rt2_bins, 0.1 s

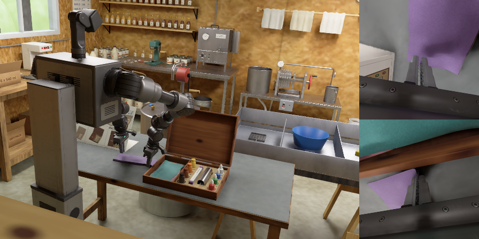R 452 -122 16, 1 19 -98, -99 -16 -4, 2. L 478 92 38, 15 3 -99, -98 -16 -16, 6. Base. Camera -1057 -1111 924, 84 44 -32, 49 -87 6

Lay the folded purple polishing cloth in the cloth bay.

0 128 128 128 128 128 128 251 120 123 129 128 131 128 202 128 128 128
